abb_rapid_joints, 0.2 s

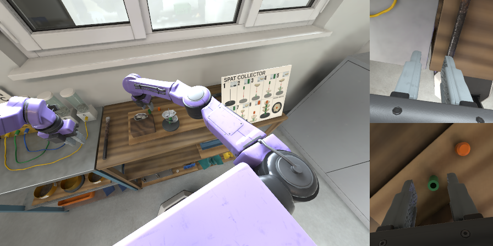R joints 89 1 75 36 -62 -93 -73, 682 -91 64, 15 -14 -98, -68 -74 0, 42. L joints 134 29 27 90 114 68 -3, 564 252 136, 5 0 -100, -22 -98 -1, 29. Torso joints 634. Camera 114 -35 621, 51 -29 -81, -48 -87 0
T_ROB_R: MoveAbsJ [89.3,1.1,74.6,36.2,-62.0,-93.0,-73.2], vmax, fine, tool0;
T_ROB_R: g_MoveTo 42.4;
T_ROB_L: MoveAbsJ [133.8,28.6,27.3,90.2,113.7,68.3,-3.0], vmax, fine, tool0;
T_ROB_L: g_MoveTo 28.8;
Set_torso [634.0];

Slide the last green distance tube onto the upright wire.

T_ROB_R: MoveAbsJ [87.3,0.2,73.3,34.5,-63.2,-90.1,-74.5], vmax, fine, tool0;
T_ROB_L: MoveAbsJ [133.8,28.7,27.3,90.2,113.7,68.3,-2.9], vmax, fine, tool0;
